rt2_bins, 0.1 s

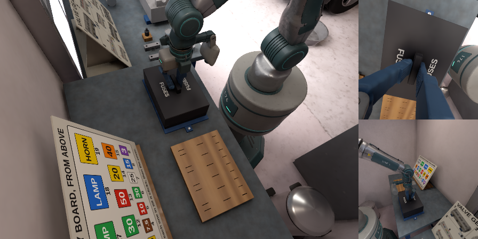R 450 45 953, 0 0 -100, -99 -13 0, 15. Camera 602 475 1524, -19 -45 -88, -96 26 7

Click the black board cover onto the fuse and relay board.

0 128 128 126 128 128 128 236
